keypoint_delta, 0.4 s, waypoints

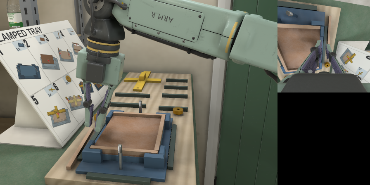R -99 239 510, -18 98 3, -98 -18 11, 12. Base. Camera 326, -1 33 94, 100 2 0

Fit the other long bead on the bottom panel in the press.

R471518496484498501485494501 B500500500
